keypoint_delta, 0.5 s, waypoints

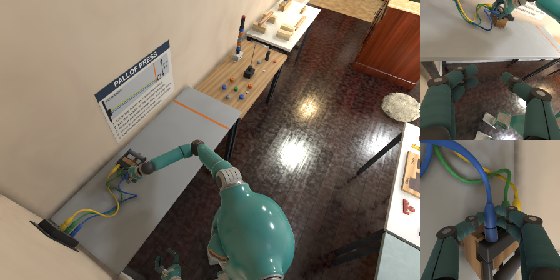R -447 1324 657, -69 71 12, -62 -67 40, 14, tips 0 -15 144, 12 15 146, -12 16 146. L -156 1242 214, -39 52 76, 75 -31 59, 40, tips 0 29 145, 12 -28 146, -12 -28 146. Base. Camera 1405, 4 81 58, 100 -4 0

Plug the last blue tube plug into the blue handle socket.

R496500493493492509510510499t500528484i500477489m500477489 L501500501503498502496501496t500500500i500500500m500500500 B500500500
